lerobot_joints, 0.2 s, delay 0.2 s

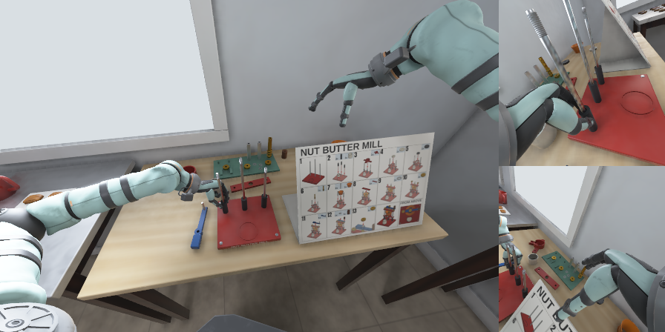R joints 97 49 -54 71 134 -86 34, 581 -66 1183, -24 31 -92, 74 67 3, 81, tips 13 -10 103, 18 89 104, 3 90 105. L joints 35 73 -38 116 99 -50 33, 445 203 904, -18 -38 -91, -88 48 -2, 5, tips 13 -28 104, 13 -53 105, 6 -38 52. Torso joints 242. Base. Head 14 35. Camera 146 22 1374, 72 20 -67, 24 -97 -3
{"right_j1.pos": 96.7, "right_j2.pos": 49.3, "right_j3.pos": -53.6, "right_j4.pos": 70.5, "right_j5.pos": 133.7, "right_j6.pos": -85.8, "right_j7.pos": 34.5, "right_grip.pos": 100, "right_thumb_x.pos": 12.7, "right_thumb_y.pos": -10.4, "right_thumb_z.pos": 103.3, "right_index_x.pos": 17.8, "right_index_y.pos": 89.0, "right_index_z.pos": 104.3, "right_middle_x.pos": 3.4, "right_middle_y.pos": 89.7, "right_middle_z.pos": 105.3, "left_j1.pos": 35.2, "left_j2.pos": 73.3, "left_j3.pos": -37.7, "left_j4.pos": 116.1, "left_j5.pos": 98.5, "left_j6.pos": -49.9, "left_j7.pos": 32.7, "left_grip.pos": 6, "left_thumb_x.pos": 13.4, "left_thumb_y.pos": -28.0, "left_thumb_z.pos": 103.8, "left_index_x.pos": 12.8, "left_index_y.pos": -53.0, "left_index_z.pos": 104.6, "left_middle_x.pos": 5.5, "left_middle_y.pos": -38.0, "left_middle_z.pos": 52.2, "t1.pos": 241.7, "forward.pos": 0.0, "left.pos": 0.0, "turn_left.pos": 0.0, "pan.pos": 14.1, "tilt.pos": 34.8}

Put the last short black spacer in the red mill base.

{"right_j1.pos": 96.7, "right_j2.pos": 49.3, "right_j3.pos": -53.6, "right_j4.pos": 70.5, "right_j5.pos": 133.7, "right_j6.pos": -85.8, "right_j7.pos": 34.5, "right_grip.pos": 100, "right_thumb_x.pos": 12.6, "right_thumb_y.pos": -10.3, "right_thumb_z.pos": 103.3, "right_index_x.pos": 17.8, "right_index_y.pos": 89.0, "right_index_z.pos": 104.3, "right_middle_x.pos": 3.4, "right_middle_y.pos": 89.6, "right_middle_z.pos": 105.3, "left_j1.pos": 35.3, "left_j2.pos": 73.4, "left_j3.pos": -37.8, "left_j4.pos": 116.1, "left_j5.pos": 98.4, "left_j6.pos": -50.0, "left_j7.pos": 32.9, "left_grip.pos": 11, "left_thumb_x.pos": 13.4, "left_thumb_y.pos": -24.9, "left_thumb_z.pos": 103.9, "left_index_x.pos": 12.7, "left_index_y.pos": -56.3, "left_index_z.pos": 104.7, "left_middle_x.pos": 5.5, "left_middle_y.pos": -37.5, "left_middle_z.pos": 52.9, "t1.pos": 241.6, "forward.pos": 0.0, "left.pos": 0.0, "turn_left.pos": 0.0, "pan.pos": 14.1, "tilt.pos": 34.9}
